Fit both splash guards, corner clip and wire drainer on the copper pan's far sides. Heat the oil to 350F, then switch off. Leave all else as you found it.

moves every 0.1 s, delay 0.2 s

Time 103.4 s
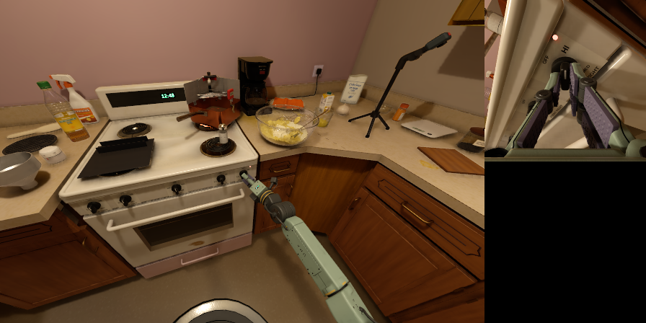C539 R506638385449513585548587515012e570636249

hold
hold
hold
hold
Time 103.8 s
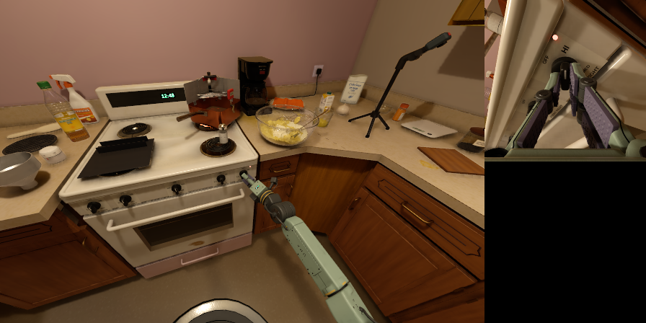C539 R506638385449513585548587515012e570636249

hold
hold
hold
hold
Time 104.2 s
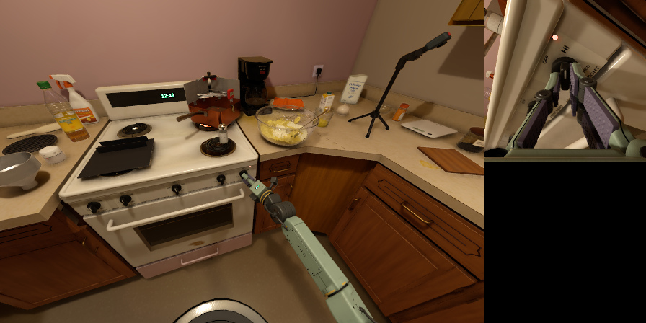C539 R506638385449513585548587515012e570636249

hold
hold
hold
hold
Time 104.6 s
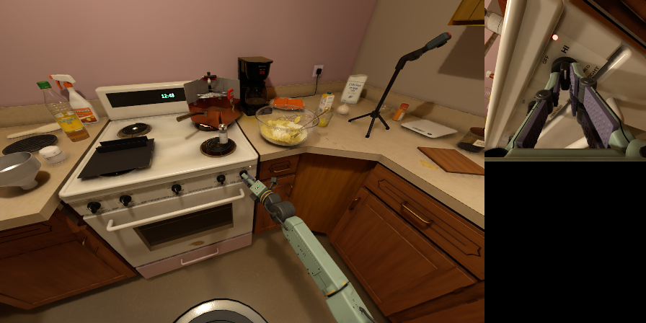C539 R506638385449513585548587515012e570636249

hold
hold
hold
hold
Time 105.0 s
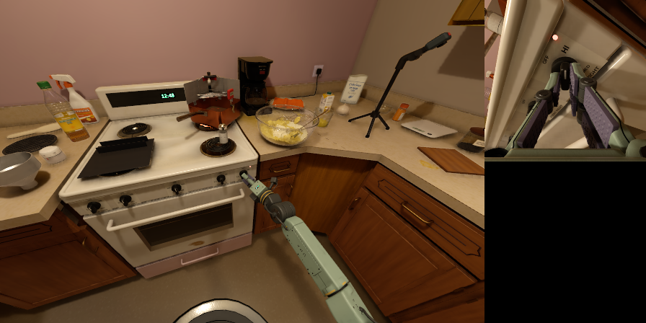C539 R506638385449513585548587515012e570636249

hold
hold
hold
hold
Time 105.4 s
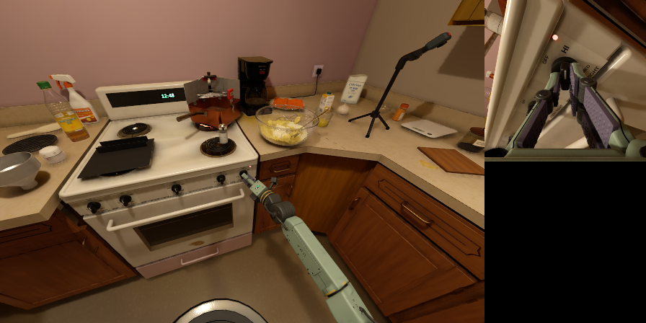C539 R506638385449513585548587515012e570636249

hold
hold
hold
hold
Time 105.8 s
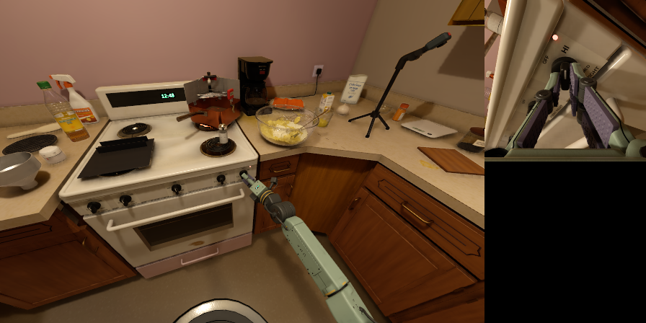C539 R506638385449513585548587515012e570636249

hold
hold
hold
hold
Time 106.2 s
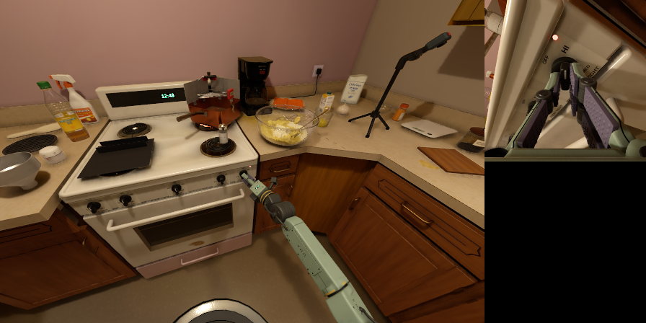C539 R506638385449513585548587515012e570636249

hold
hold
hold
hold
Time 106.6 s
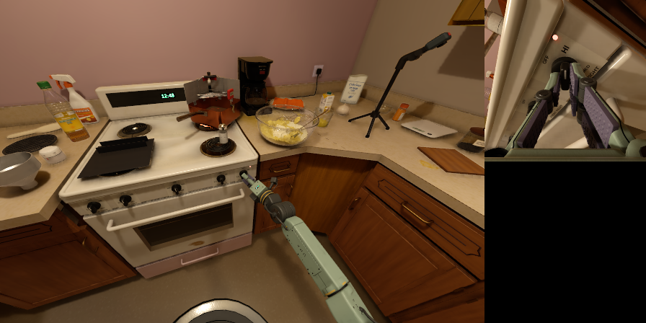C539 R506638385449513585548587515012e570636249

hold
hold
hold
hold
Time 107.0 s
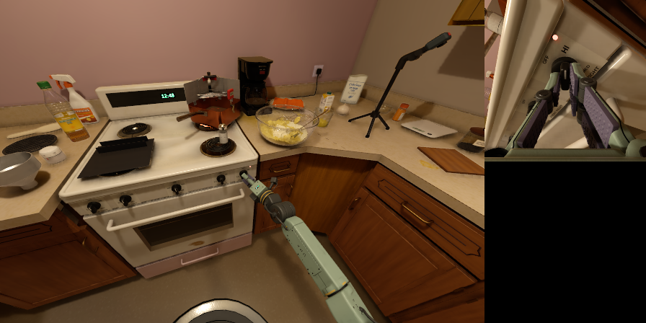C539 R506638385449513585548587515012e570636249

hold
hold
hold
hold
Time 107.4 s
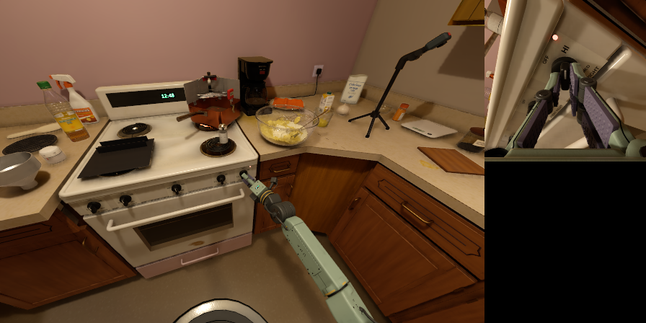C539 R506638385449513585548587515012e570636249

hold
hold
hold
hold
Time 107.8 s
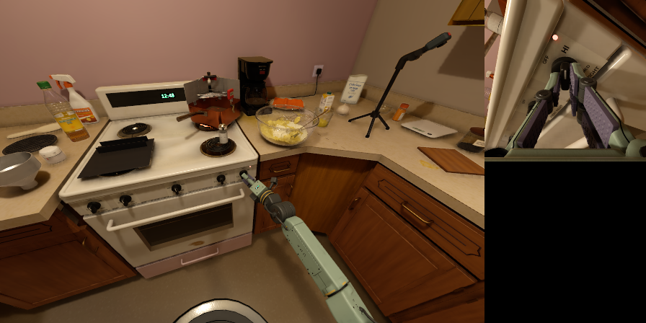C539 R506638385449513585548587515012e570636249

hold
hold
hold
hold
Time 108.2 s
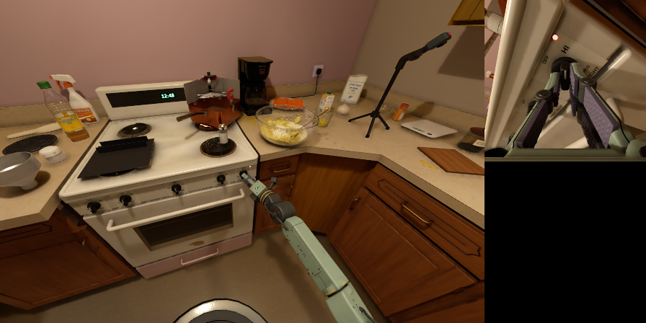C539 R506638385449513585548587515012e570636249

hold
hold
hold
hold
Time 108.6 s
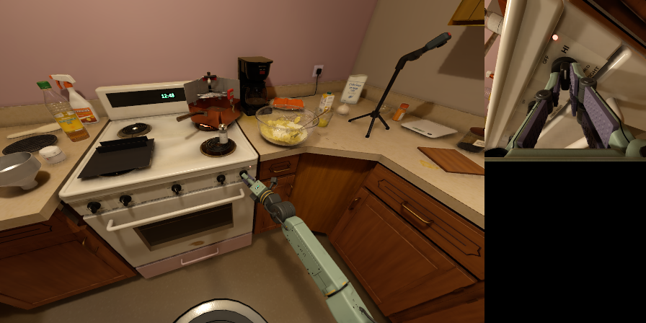C539 R506638385449513585548587515012e570636249

hold
hold
hold
hold
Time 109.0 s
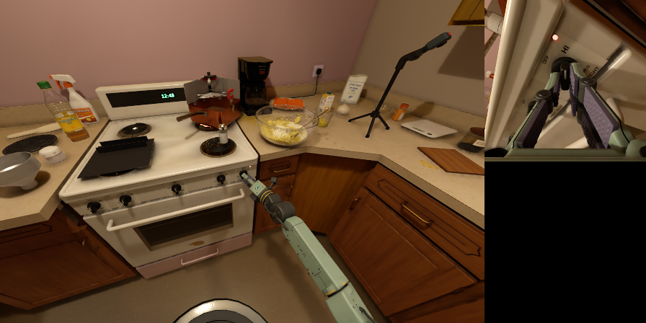C539 R506638385449513585548587515012e570636249

hold
hold
hold
hold
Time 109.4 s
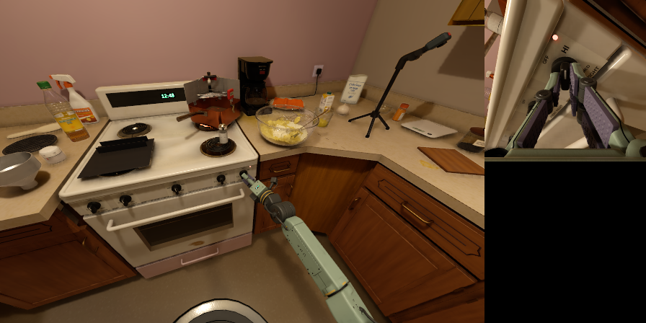C539 R506638385449513585548587515012e570636249

hold
hold
hold
hold
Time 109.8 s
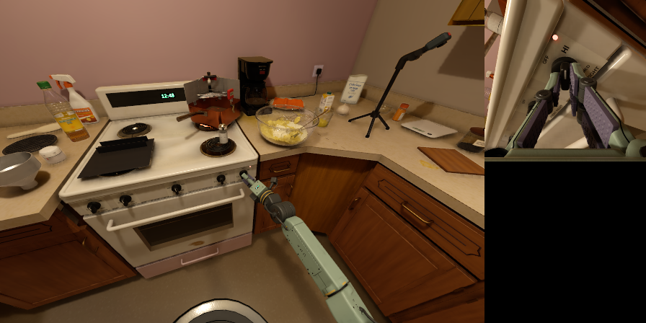C539 R506638385449513585548587515012e570636249

hold
hold
hold
hold
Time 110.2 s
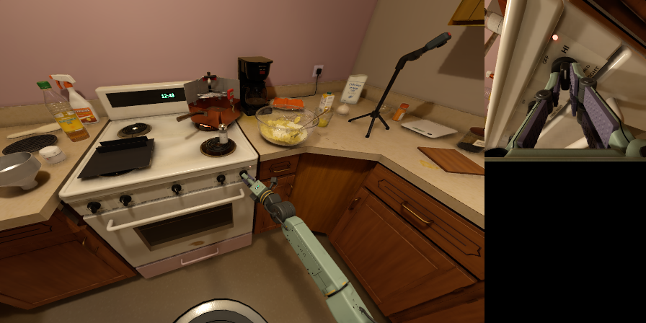C539 R506638385449513585548587515012e570636249

hold
hold
hold
hold
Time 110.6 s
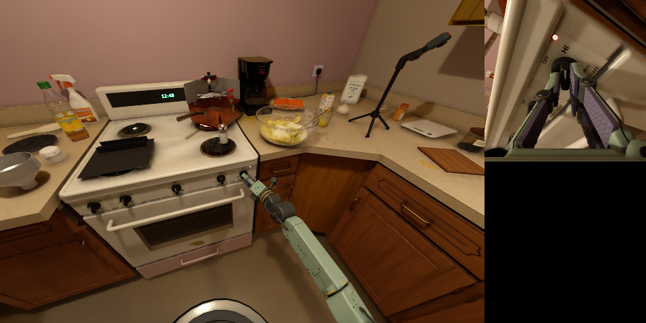C539 R506638385449513585548587515012e570636249

hold
hold
hold
hold
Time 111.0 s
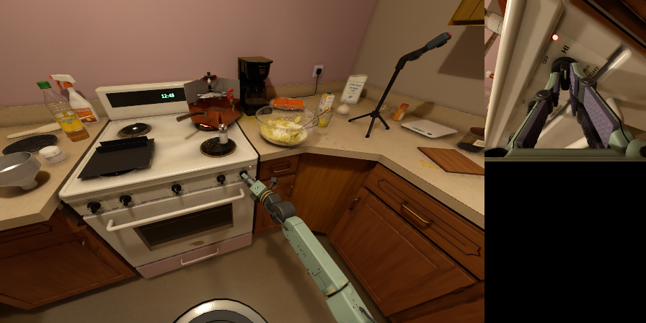C539 R506638385449513585548587515012e570636249

hold
hold
hold
hold
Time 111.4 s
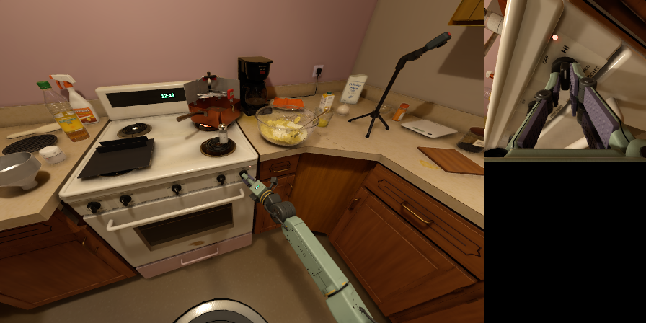C539 R506638385449513585548587515012e570636249

hold
hold
hold
hold
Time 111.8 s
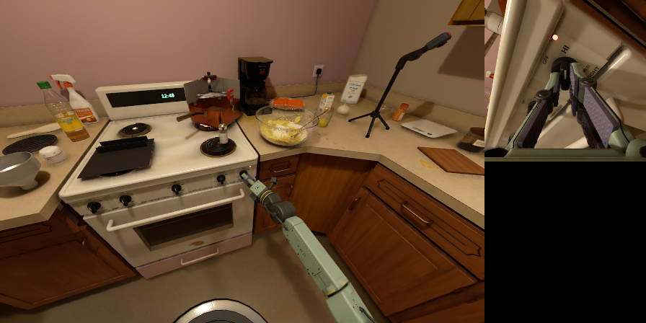C539 R506638385449513585548587515012e570636249

hold
hold
hold
hold
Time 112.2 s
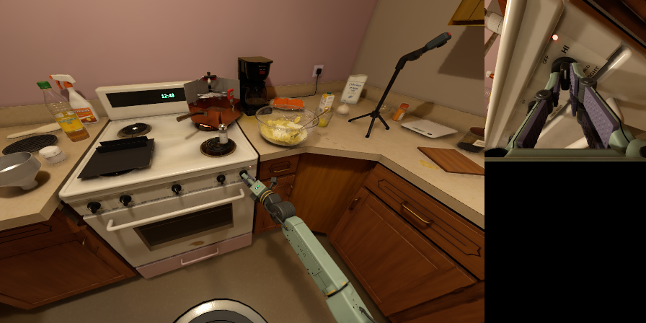C539 R506638385449513585548587515012e570636249

hold
hold
hold
hold
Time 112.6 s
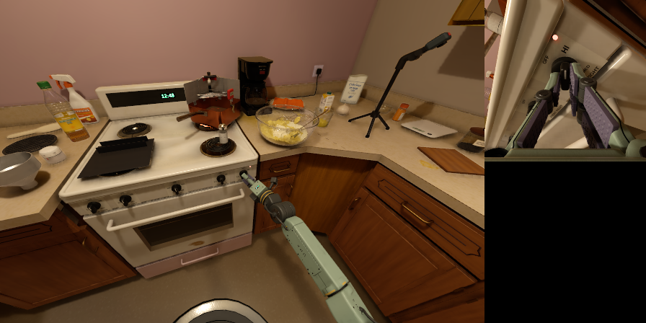C539 R506638385449513585548587515012e570636249

hold
hold
hold
hold
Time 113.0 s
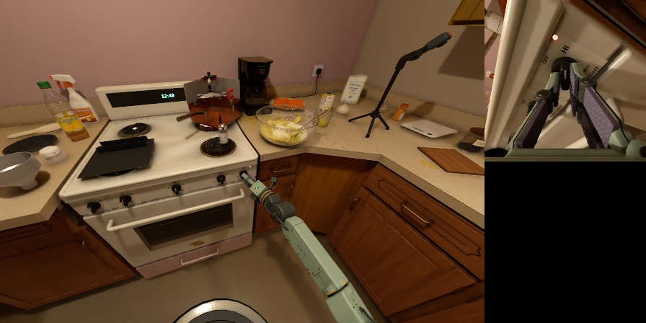C539 R506638385449513585548587515012e570636249

hold
hold
hold
hold
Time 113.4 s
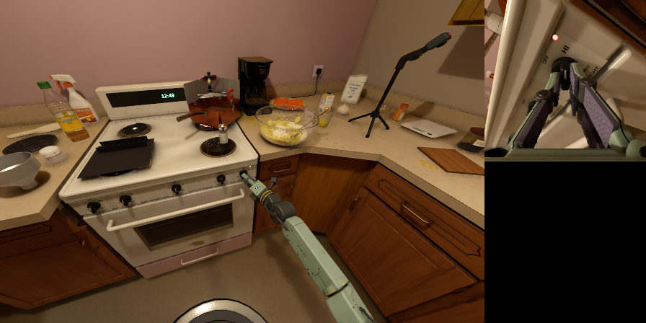C539 R506638385449513585548587515012e570636249

hold
hold
hold
hold
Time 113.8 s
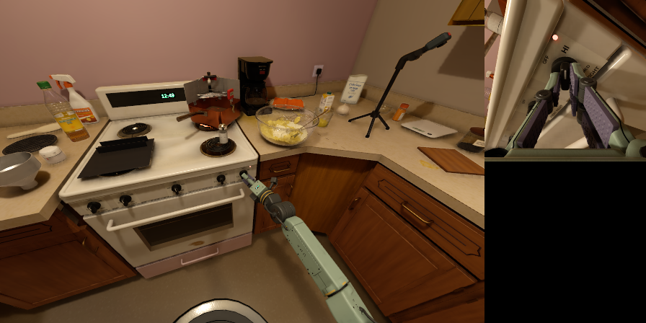C539 R506638385449513585548587515012e570636249

hold
hold
hold
hold
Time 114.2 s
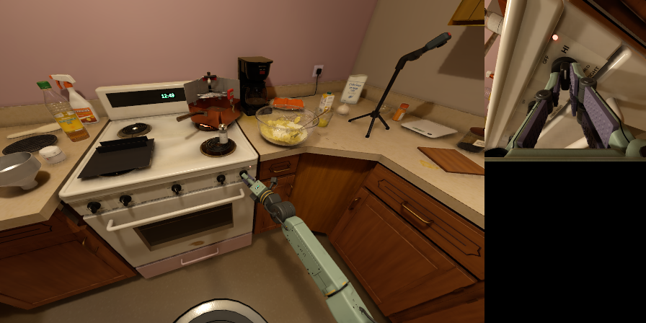C539 R506638385449513585548587515012e570636249

hold
hold
hold
hold
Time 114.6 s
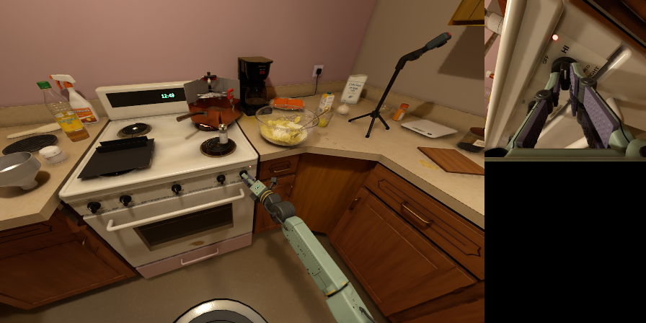C539 R506638385449513585548587515012e570636249

hold
hold
hold
hold
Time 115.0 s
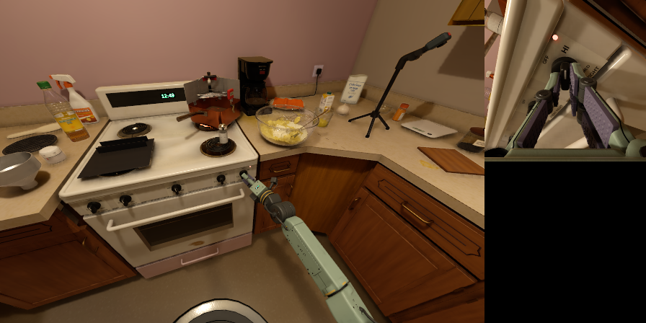C539 R506638385449513585548587515012e570636249

hold
hold
hold
hold
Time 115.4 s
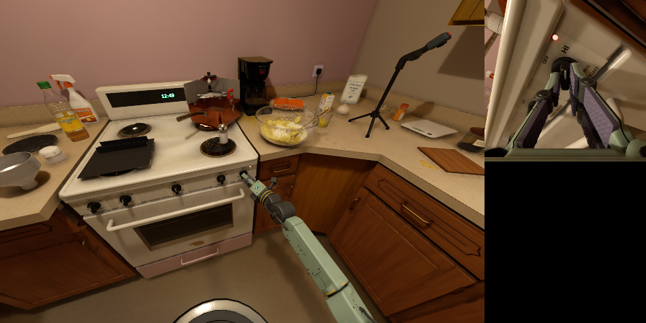C539 R506638385449513585548587515012e570636249

hold
hold
hold
hold
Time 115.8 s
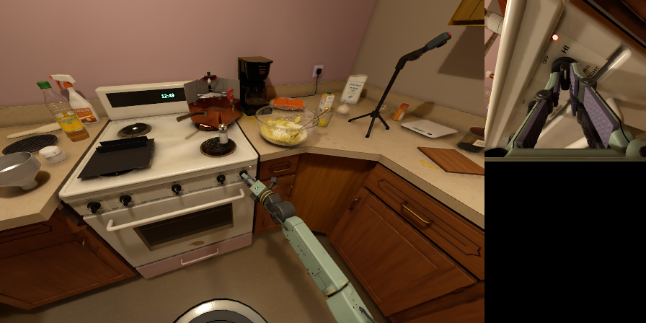C539 R506638385449513585548587515012e570636249

hold
hold
hold
hold
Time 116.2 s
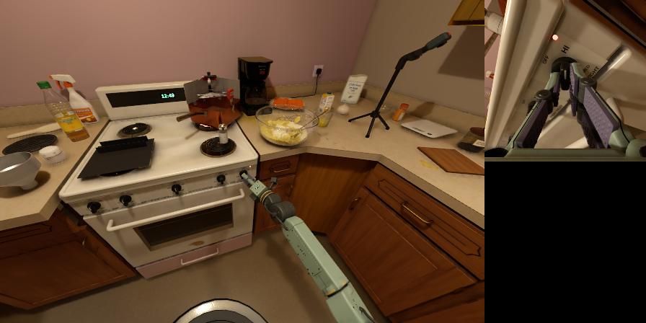C539 R506638385449513585548587515012e570636249

hold
hold
hold
hold
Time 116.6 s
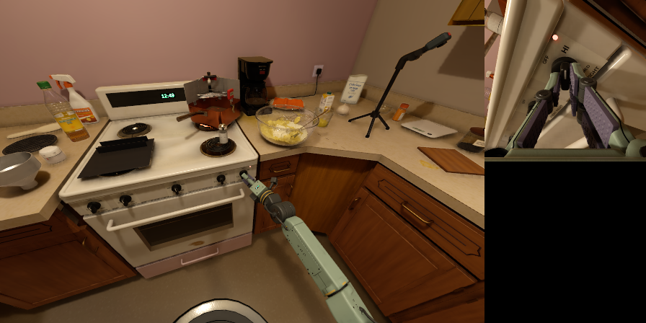C539 R506638385449513585548587515012e570636249

hold
hold
hold
hold
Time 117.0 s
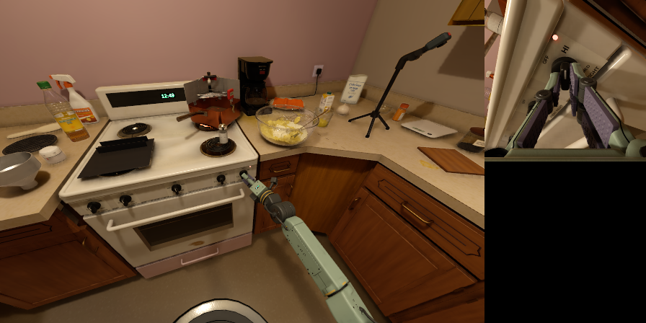C539 R506638385449513585548587515012e570636249

hold
hold
hold
hold
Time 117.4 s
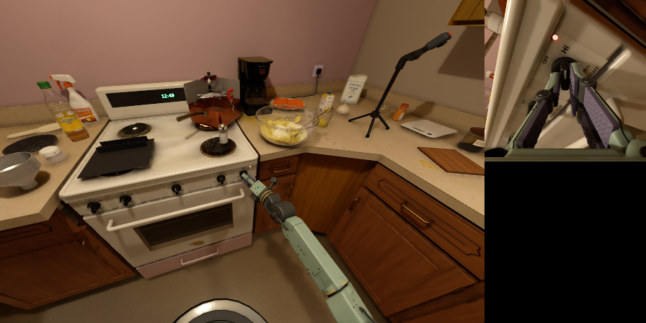C539 R506638385449513585548587515012e570636249

hold
hold
hold
hold
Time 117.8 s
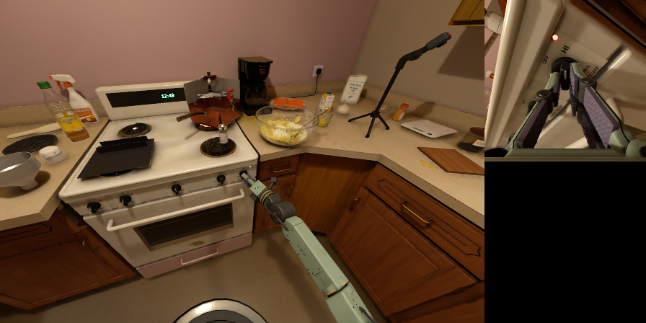C539 R506638385449513585548587515012e570636249

hold
hold
hold
hold
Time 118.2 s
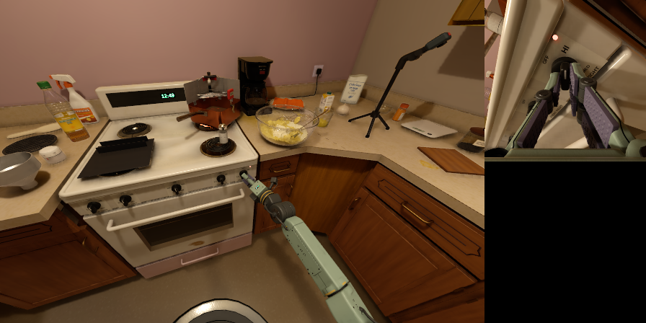C539 R506638385449513585548587515012e570636249

hold
hold
hold
hold
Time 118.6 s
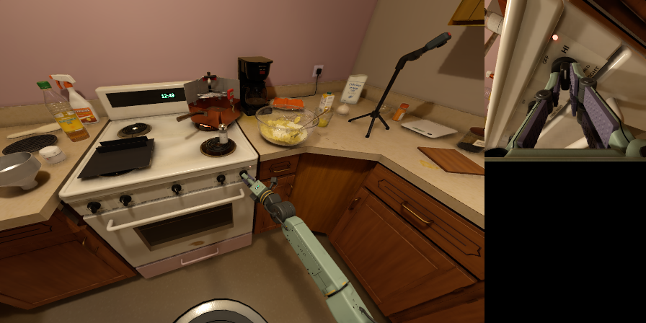C539 R506638385449513585548587515012e570636249

hold
hold
hold
hold
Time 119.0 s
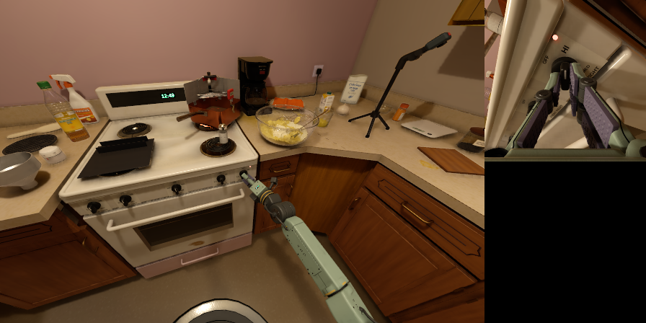C539 R506638385449513585548587515012e570636249

hold
hold
hold
hold
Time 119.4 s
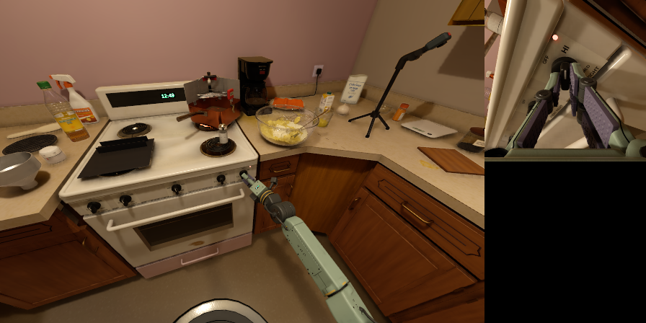C539 R506638385449513585548587515012e570636249

hold
hold
hold
hold
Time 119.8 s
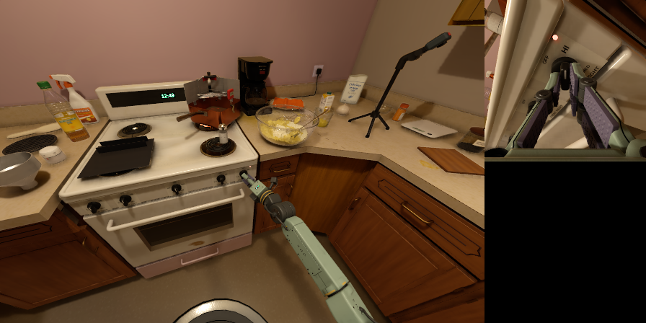C539 R506638385449513585548587515012e570636249

hold
hold
hold
hold
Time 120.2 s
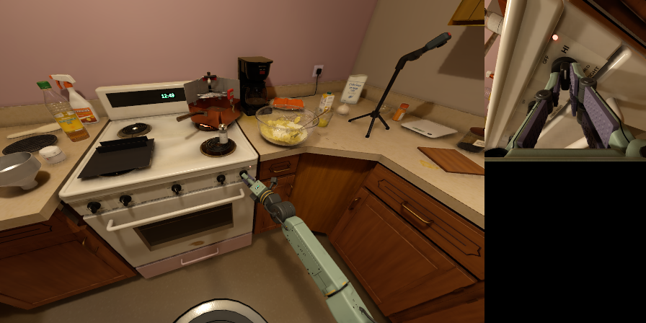C539 R506638385449513585548587515012e570636249

hold
hold
hold
hold
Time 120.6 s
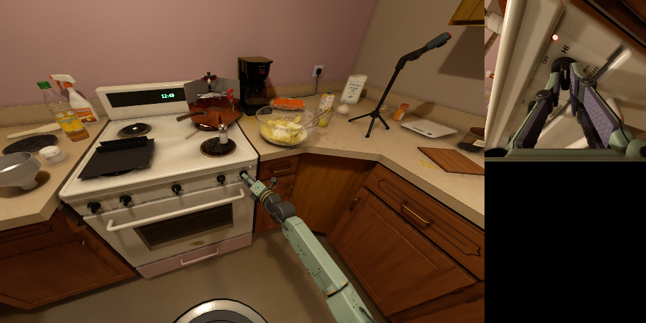C539 R506638385449513585548587515012e570636249

hold
hold
hold
hold
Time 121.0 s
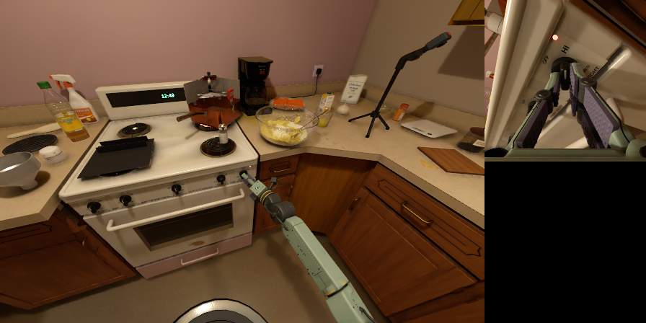C539 R506638385449513585548587515012e570636249

hold
hold
hold
hold
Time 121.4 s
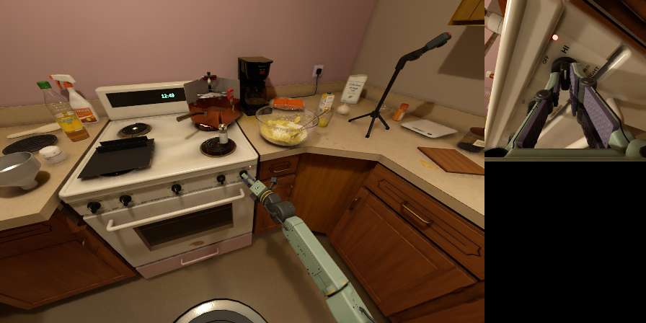C539 R506638385449513585548587515012e570636249

hold
hold
hold
hold
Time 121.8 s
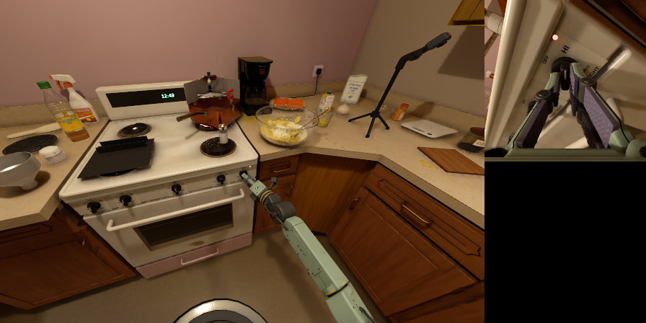C539 R506638385449513585548587515012e570636249

hold
hold
hold
hold
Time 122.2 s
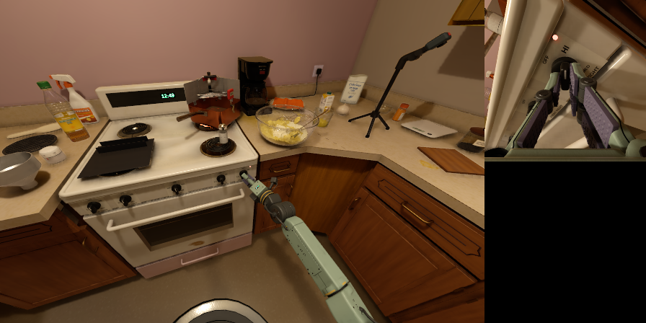C539 R506638385449513585548587515012e570636249

hold
hold
hold
hold
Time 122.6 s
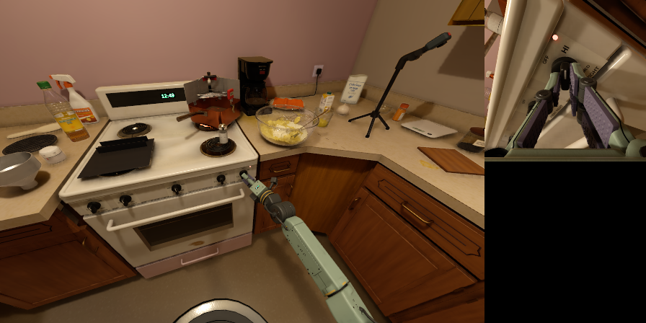C539 R506638385449513585548587515012e570636249

hold
hold
hold
hold
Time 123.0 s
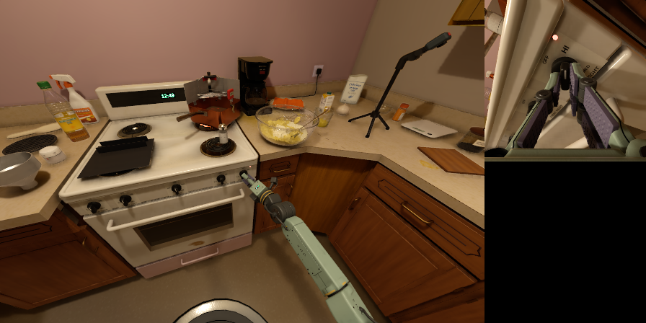C539 R506638385449513585548587515012e570636249

hold
hold
hold
hold
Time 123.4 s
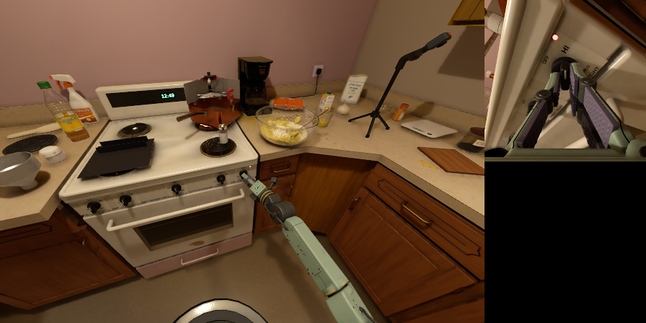C539 R506638385449513585548587515012e570636249

hold
hold
hold
hold
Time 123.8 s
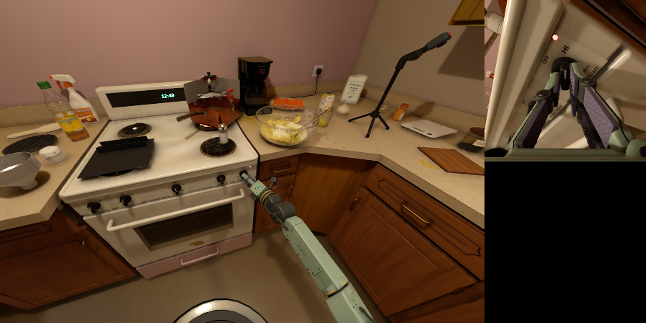C539 R506638385449513585548587515012e570636249

hold
hold
hold
hold
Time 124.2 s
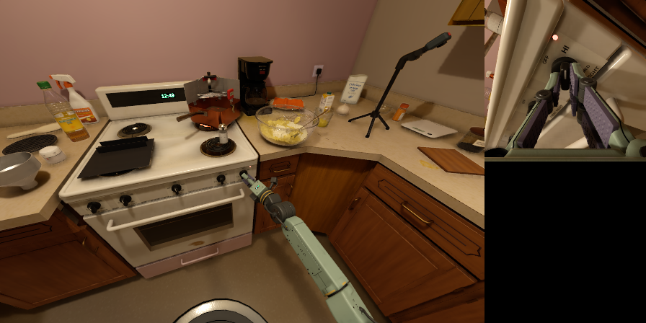C539 R506638385449513585548587515012e570636249

hold
hold
hold
hold
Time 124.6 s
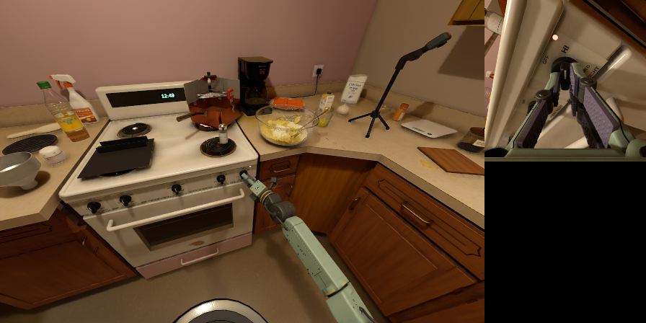C539 R506638385449513585548587515012e570636249

hold
hold
hold
hold
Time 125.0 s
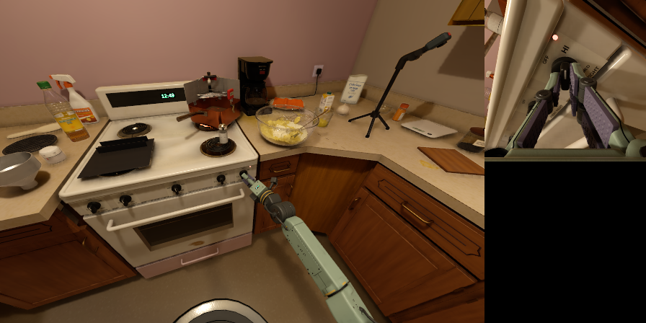C539 R506638385449513585548587515012e570636249

hold
hold
hold
hold
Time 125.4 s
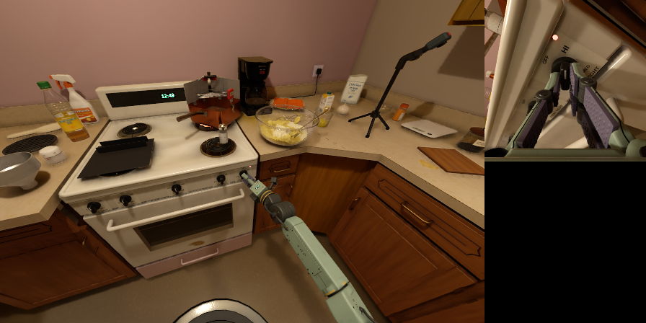C539 R506638385449513585548587515012e570636249

hold
hold
hold
hold
